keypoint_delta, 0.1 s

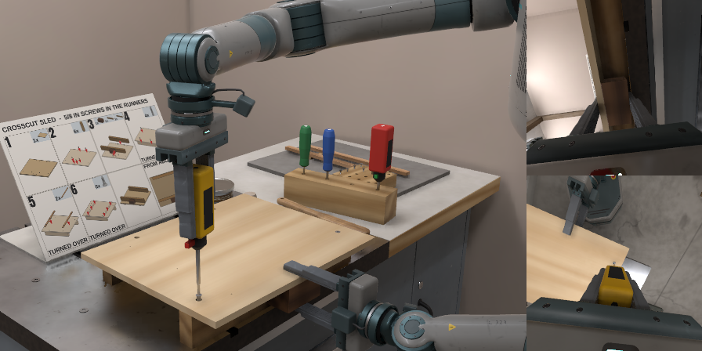R -99 419 990, 2 100 -1, -46 0 -89, 42. L 57 582 1101, -73 0 68, 0 100 0, 60. Base. Camera 624, 0 32 95, 100 -1 0

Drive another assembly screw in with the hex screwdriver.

R500509500497500490504500509 L499499500500461501500540501
